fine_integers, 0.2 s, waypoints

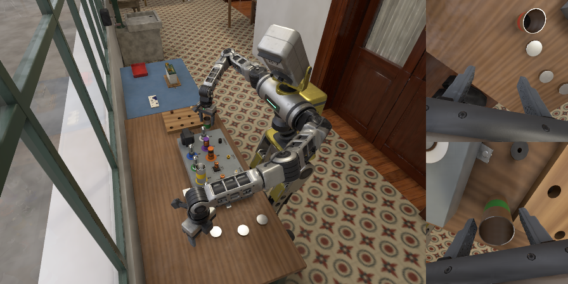R 294 -349 73, -1 0 -100, 60 -80 -1, 68. L 592 363 193, 0 0 -100, -90 -44 0, 68. Base. Camera 697 768 1020, -27 -68 -69, -92 38 -2
29447,-34932,7298,-29797,-9831,73,6772,59152,36267,19287,26663,-16579,16,6815,0,0,0

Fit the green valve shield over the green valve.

29447,-34931,7298,-29794,-9833,62,2772,59155,36265,19282,26662,-16579,15,6815,-5,-3,0
